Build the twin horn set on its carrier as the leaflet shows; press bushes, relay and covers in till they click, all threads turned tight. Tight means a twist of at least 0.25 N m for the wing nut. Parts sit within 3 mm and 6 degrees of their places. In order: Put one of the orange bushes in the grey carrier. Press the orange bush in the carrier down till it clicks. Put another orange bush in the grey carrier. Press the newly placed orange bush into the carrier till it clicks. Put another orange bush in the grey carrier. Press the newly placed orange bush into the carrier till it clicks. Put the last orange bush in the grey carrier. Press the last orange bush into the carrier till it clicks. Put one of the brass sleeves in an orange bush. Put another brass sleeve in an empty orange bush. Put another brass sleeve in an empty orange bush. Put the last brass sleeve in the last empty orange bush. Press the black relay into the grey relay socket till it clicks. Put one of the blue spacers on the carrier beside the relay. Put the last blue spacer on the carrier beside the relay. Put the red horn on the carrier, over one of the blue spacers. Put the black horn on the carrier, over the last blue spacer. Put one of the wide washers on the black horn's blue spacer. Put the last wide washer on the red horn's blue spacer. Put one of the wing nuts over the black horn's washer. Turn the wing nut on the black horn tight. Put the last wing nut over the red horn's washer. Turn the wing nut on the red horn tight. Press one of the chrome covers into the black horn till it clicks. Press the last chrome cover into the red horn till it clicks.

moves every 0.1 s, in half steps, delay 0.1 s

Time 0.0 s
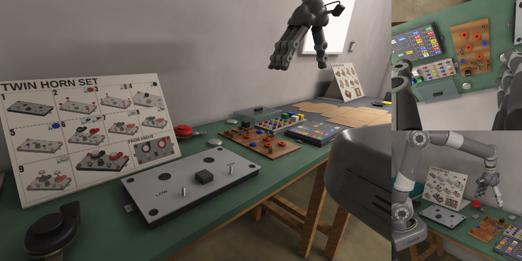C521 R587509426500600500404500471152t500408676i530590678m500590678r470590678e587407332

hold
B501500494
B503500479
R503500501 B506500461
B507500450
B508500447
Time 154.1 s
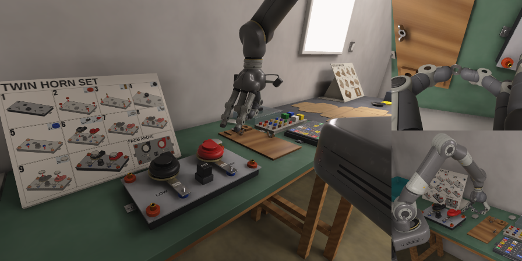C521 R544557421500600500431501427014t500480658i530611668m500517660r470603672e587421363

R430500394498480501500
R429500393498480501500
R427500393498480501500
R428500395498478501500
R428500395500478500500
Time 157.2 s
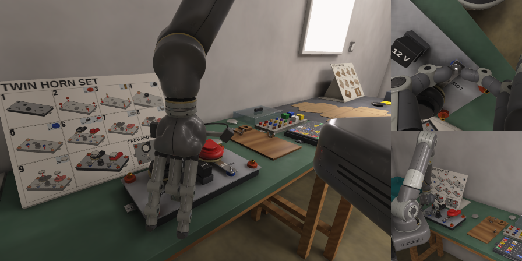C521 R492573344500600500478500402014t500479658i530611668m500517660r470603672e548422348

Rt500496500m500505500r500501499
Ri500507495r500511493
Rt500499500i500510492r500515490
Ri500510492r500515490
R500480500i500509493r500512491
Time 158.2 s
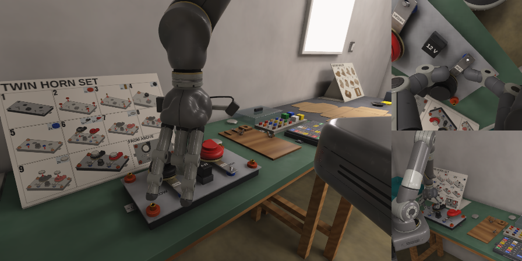C521 R496560353500600500476500403022t500476658i530624658m500522660r470624658e558416344

R550498614499508498500
R550500614500508500500
R550502614500508500500
R550500614502508499500
R548500614502508499500
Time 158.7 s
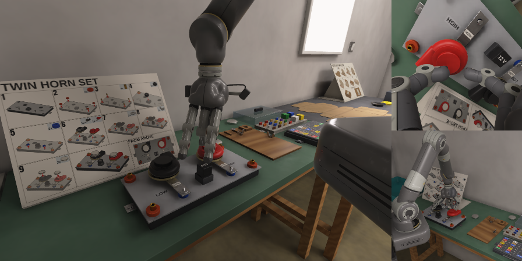C521 R509560384500600499469499405022t500476658i530625657m500522660r470624657e569418354

R547500613502508499500
R547500613502508499500
R549500612500508500500
R549500612500506500500
R549502612502506499500
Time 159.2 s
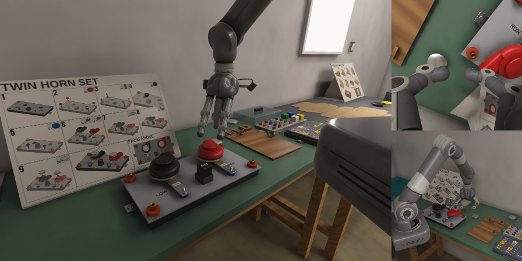C521 R524560419500600499462499408022t500476658i530625657m500522660r470624657e579426368

R549502612502508499500
R549500612503508501500
R548502610503508501500
R547508608502508499500
R536522591502506499500
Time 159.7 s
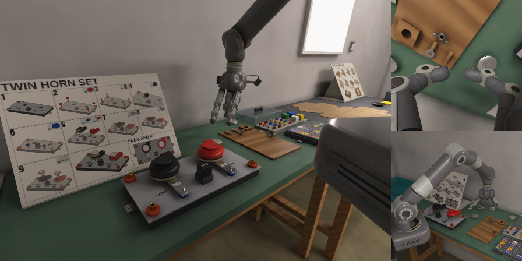C521 R536560447500600499456499410022t500476658i530625657m500522660r470624657e584436378

R525538563502504499500
R513546533
R504550511
R501540502
hold
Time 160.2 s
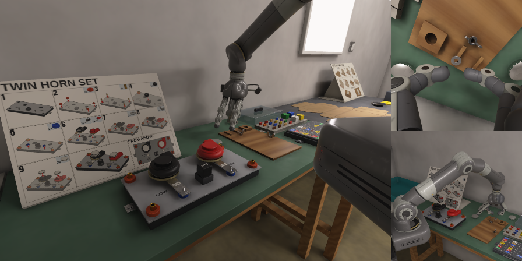C521 R541571459500600499454499411022t500476658i530625657m500522660r470624657e584449387

R499502498
hold
hold
R500512500
R499526498
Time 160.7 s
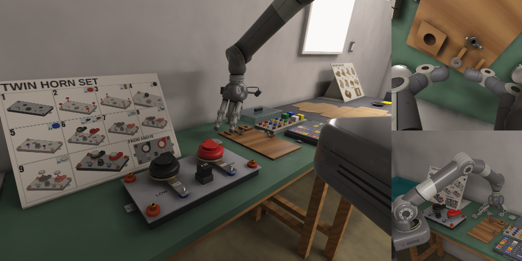C521 R541573459500600500454500411022t500476658i530625657m500522660r470624657e584450388

R499530498
R498524501
R500518500
R500512500
R500506500
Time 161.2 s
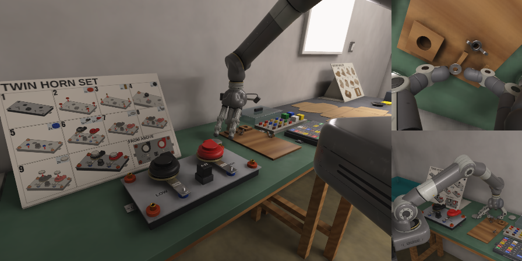C521 R541580459500600500454500411022t500476658i530625657m500522660r470624657e583454389

hold
hold
Rt500504500m500496500
Rt500505500m500495500
Rt500505500m500495500
Rt500504500m500495500
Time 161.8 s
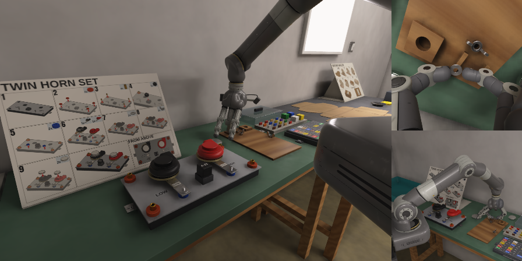C521 R541580459500600500454500411014t500480658i530625657m500518660r470624657e583454390

Rt500499500m500499500
Rt500500499i500497502m500497498r500498502
Ri500493506m500497498r500493506
Rt500502498i500493506m500496498r500493506
Rt500502499i500492506r500492506
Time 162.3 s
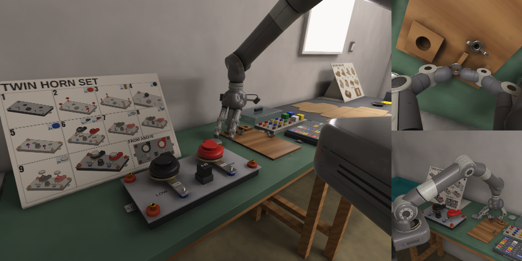C521 R541580459500600500454500411011t500480657i530620660m500515659r470621660e583454390

Ri500492506r500492506
Ri500492506r500492506
R503494501i500492505r500492505
R510464498t500502499i500492505r500493505
R517432489
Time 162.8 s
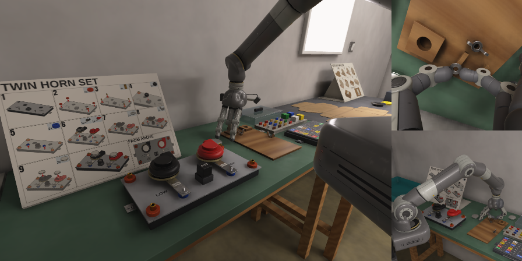C521 R542579459500600500454500411011t500481657i530608669m500515659r470609669e583454389

R521424455500498500500i500496503r500495503
R519440419500494500500r500499501
R510466390500492500500
R502488374498492501500i500499500m500497500r500500499
R497500370497490499500t500502500i500500499r500502498
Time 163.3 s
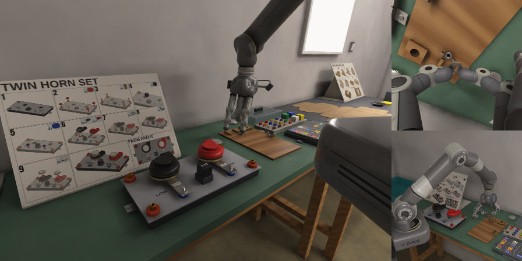C521 R546564439500600501458501409009t500481657i530603673m500514659r470606671e589434377

R496500370497490499500r500501499
R486500372497490499500t500503500i500500499m500497499r500498501
R476500374498490501500t500503499i500500501m500496498
R458500379498490501500i500500501
R449500383497490499500t500503499
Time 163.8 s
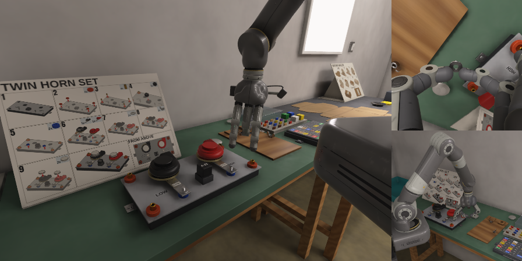C521 R542564404500600501466501406008t500482658i530604672m500513660r470603672e587419360

R441500386497490499500
R440500386498490501500
R444502393498490501500
R451508405498490501500t500502499i500500499m500497499
R464522432
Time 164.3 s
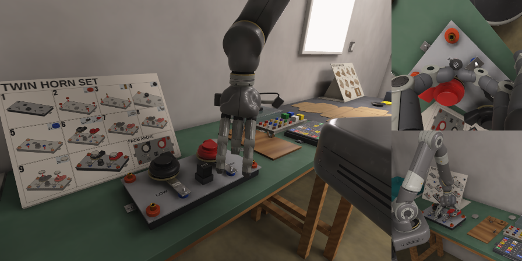C521 R526564373500600501476501403003t500484657i530603673m500510658r470603672e577413349

R478530461498498501500m500498500
R491522484t500502500
Rm500499500
Rt500504501i500522485m500498502r500522485
Rt500504501
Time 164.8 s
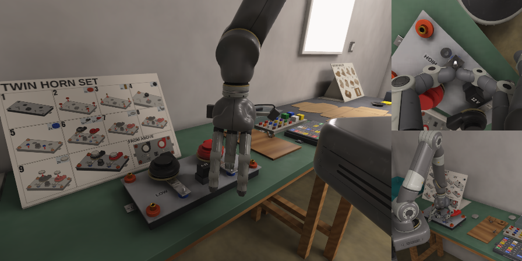C521 R522569365500600500477500403000t500486657i530604671m500508658r470604672e570415349

Rt500504501
R503500501500494500500t500501499i500505496m500498499
R509498505501476502500t500502499i500497502m500496498r500497502
R517498510500458504500i500495504r500495505
R520498513500450506500t500502499i500494505r500493506
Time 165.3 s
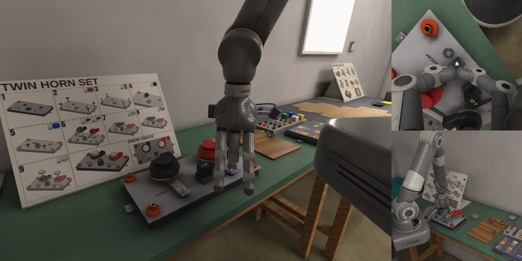C521 R523568366499600500490500401000t500488658i530622659m500508660r470622659e571415350

R519500514500446506500i500492506r500492506
R516502513499446507500i500492506r500495504
R515508511498454505500r500497502
R512518508499472503500i500497502r500497502
R506526504t500501499i500498501
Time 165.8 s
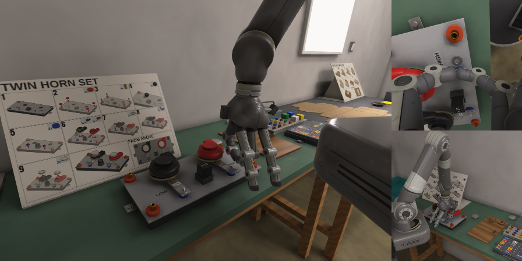C521 R528570370494600497536500407000t500488658i530612667m500508660r470614666e582416356

R503526501500498500500r500497502
R500524500
R500518500m500498499
R500512500
hold
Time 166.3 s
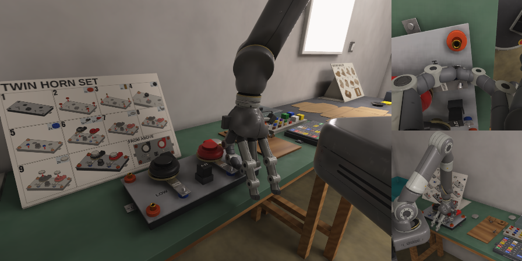C521 R528576370494600497538500408000t500488658i530611667m500508660r470611668e579420361

Rt500502499i500499501m500496498r500499501
Ri500496503r500496502
Ri500494504
Rt500503499m500495498r500496502
R502504499i500496502r500496502
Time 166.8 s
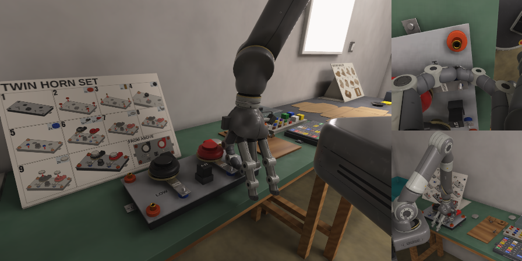C521 R528576370494600497538500408000t500488657i530607670m500507659r470607670e579420361

hold
Ri500498501r500497502
hold
hold
R500504500
R500506500
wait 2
R502504499
R503504501m500496499
R508502503
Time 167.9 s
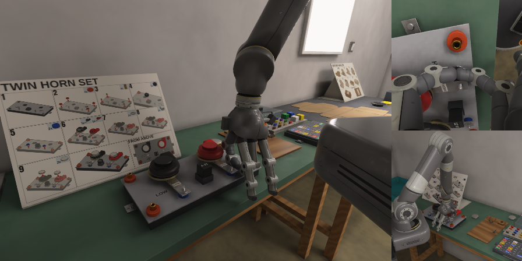C521 R528576370494600497538500408000t500488657i530603672m500507659r470603672e578420361

R511502506
R514504509
R515504511
R514502509
R509502505
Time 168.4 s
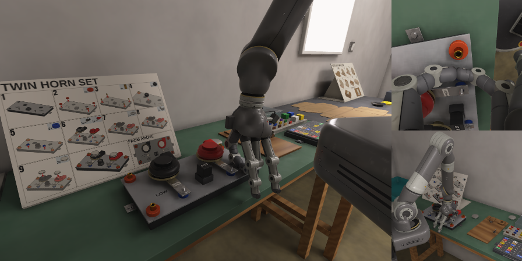C521 R531576372494600497538500408000t500488657i530603672m500507659r470603672e581421361

R505496502
R503490501500502500500
R499480498501506497500
R494474496503510492500
R491472495503510490500
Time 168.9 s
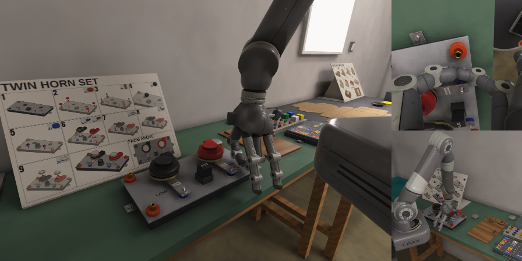C521 R532573373495600498535500406000t500488658i530603672m500507660r470603672e583419359

R492476497503510492500
R497486499502506495500
hold
R500500500t500502499i500501500m500497498r500501499
Ri500503498r500503498
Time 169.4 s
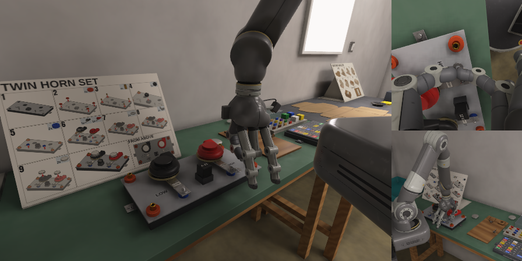C521 R531569372500600500530500405000t500488658i530603672m500507660r470603672e580416354

Rt500501499i500505497r500505497
Ri500505497m500497499r500505497
R499502498t500500499i500505497m500499499r500505497
R496506495499498503500t500495500i500509494m500506500r500510494
R493508494500496504500t500489501i500514490m500513500r500513491
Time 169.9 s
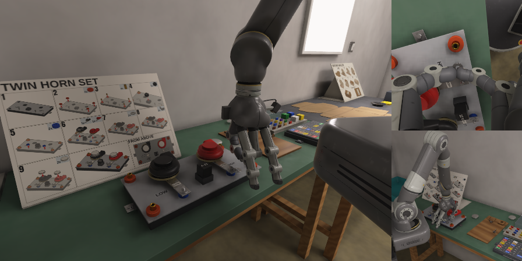C521 R531569372500600500530500405000t500487658i530609669m500508660r470609669e580416354

R493508494499494503500t500488501i500514489m500514500r500513490
R493508492499496503500t500492500r500507494
R491508493499496503500m500504500
R493506494499496503500i500504497r500503497
hold
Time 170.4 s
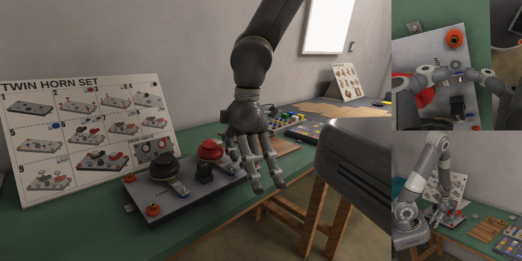C521 R528572370497600499534500406022t500476658i530622660m500522660r470623658e579417357

Ri500502498
Rr500503497
hold
R503506501
R503518501
R501522502
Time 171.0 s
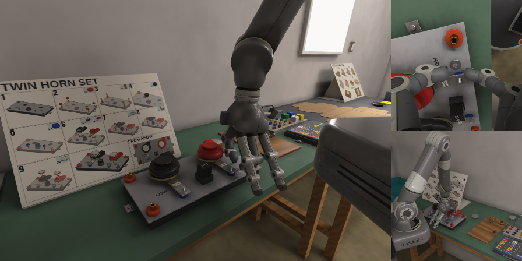C521 R528573370497600499534500406023t500476658i530625657m500522660r470622660e579418357

R501518502
R502512499
hold
hold
Rt500504500m500496500r500503497
Rt500505500
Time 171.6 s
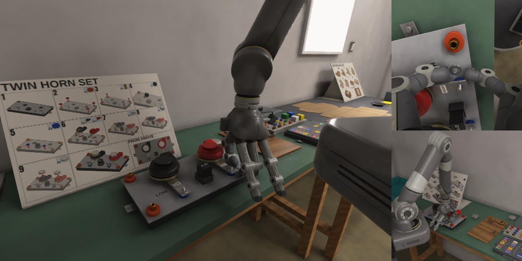C521 R529576370497600499534500406022t500476657i530625657m500522660r470622660e576420360

Rm500496500
Rt500503501m500496501
Rt500503501m500496501
Rt500499500m500499500r500503497
Rt500501498i500495504m500497497r500501499
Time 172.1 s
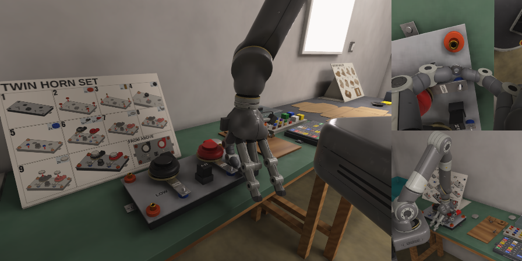C521 R529576370497600499534500406014t500480658i530625657m500517660r470621660e576420360

Ri500493506r500497502
Rt500503499i500493506m500495498r500495504
Ri500492506r500496503
Ri500492506r500498501
Ri500492506
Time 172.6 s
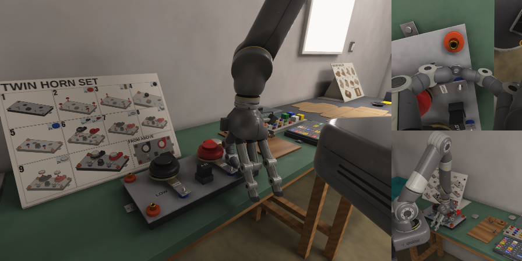C521 R529576370497600499534500406014t500480658i530617664m500517660r470613667e576420360

Ri500492505r500502499
R500496500
R497470499
R495444498500506500500i500496502r500503498
R487450490500532500500
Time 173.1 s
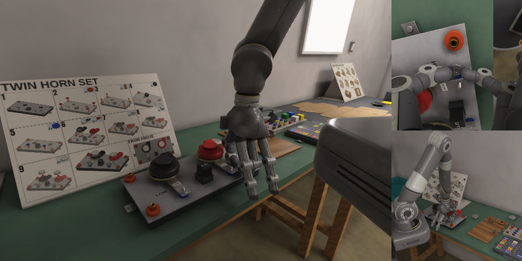C521 R528574370497600499535500406014t500480658i530606671m500517660r470610669e578418358

R477476481500558500500
R473500481500558500500
R480512487500542500500
R491510495498522501500
hold
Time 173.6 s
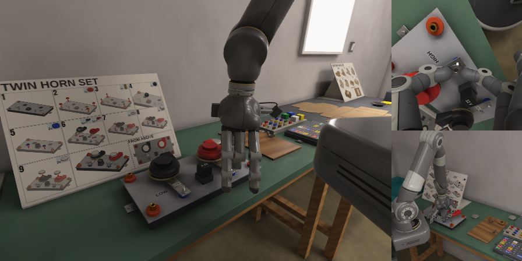C521 R523568366497600501494500400014t500480658i530603672m500517660r470612667e574414350

hold
hold
R499508498
R499516496
R499518496
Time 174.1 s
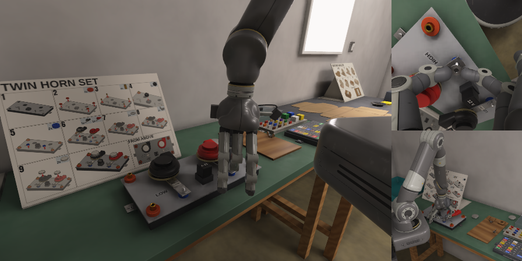C521 R523569366496600500491500400014t500480658i530603672m500517660r470612667e573415351

R500516500
hold
hold
hold
Rt500502499m500497499
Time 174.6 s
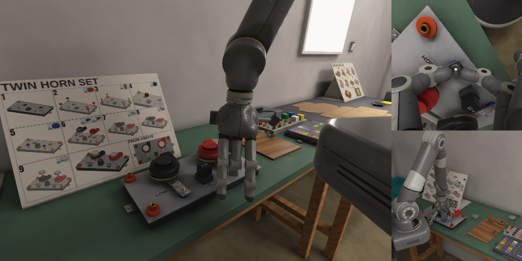C521 R523573366496600500492500400012t500481658i530603672m500516660r470612667e571417353

Rt500501500m500499500
Rt500499500m500501500
Rt500497500m500502500
Rt500496500m500504500
Rt500497500i500506496r500503497
